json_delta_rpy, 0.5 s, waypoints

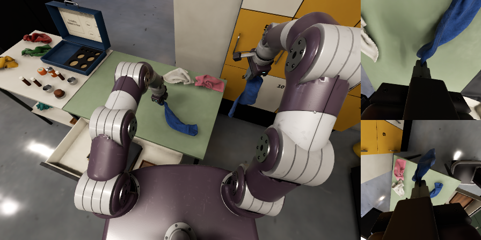R 512 -294 521, 25 -5 -97, -96 -14 -24, 4. L 592 113 243, 23 0 -97, -90 39 -21, 4. Base. Head 0 60. Camera 9 -1 1025, 50 0 -87, 0 -100 0

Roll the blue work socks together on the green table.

{"right": {"position": {"x": 0.5, "y": 0.2, "z": -0.1}, "grip": 0.00}, "left": {"position": {"x": 41.9, "y": 7.1, "z": -44.4}, "rotation": {"roll": 2.5, "pitch": -8.7, "yaw": -6.8}, "grip": 0.03}, "base": {"forward": -0.1, "left": 0.0, "turn_left": 0.0}}
